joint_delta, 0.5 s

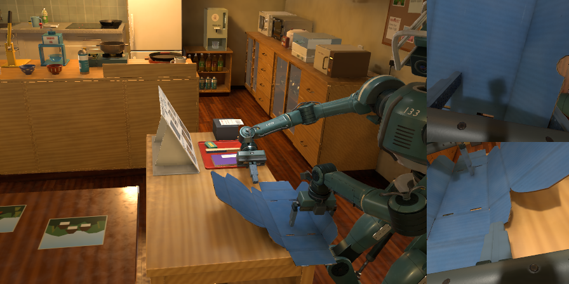R joints 51 47 -62 69 -53 70 -90, 515 -196 124, -1 85 -53, 100 1 0, 0. L joints 71 33 -93 110 -108 70 -13, 390 51 95, 3 -22 -98, -100 2 -3, 110. Torso joints 354. Base. Camera 882 1077 847, -14 -91 -40, -99 15 3

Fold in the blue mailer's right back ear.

R532393491351477522463501 L493495498480517498484500 B500500500
